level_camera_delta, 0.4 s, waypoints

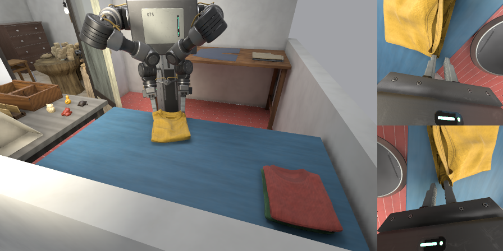R -177 473 873, 14 92 -37, 13 -38 -91, 20. L -36 472 893, -4 92 -39, -12 38 92, 20. Base. Camera 527, -1 54 84, 100 1 0

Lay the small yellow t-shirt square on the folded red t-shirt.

R498473515523502508511 L497474515524499499510 B500500500
